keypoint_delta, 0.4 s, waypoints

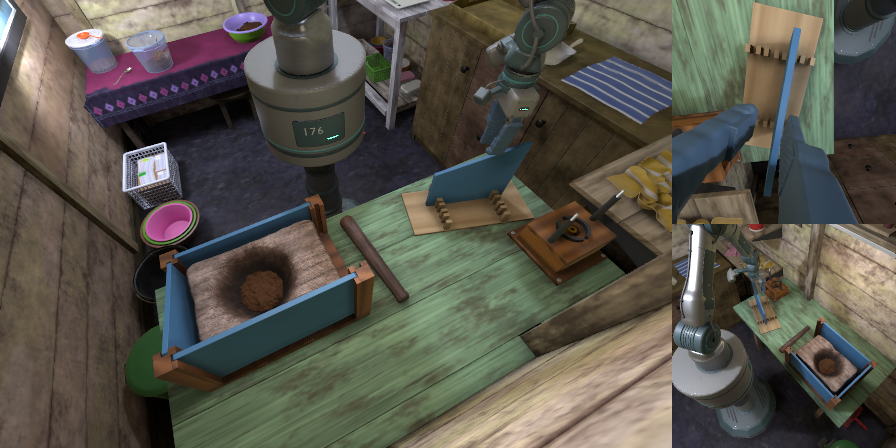R 332 493 561, 0 100 1, -3 -1 100, 28. Base. Camera 1504, -5 83 56, 100 6 0

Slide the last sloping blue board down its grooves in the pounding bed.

R512522510504499501495499500 B500500500
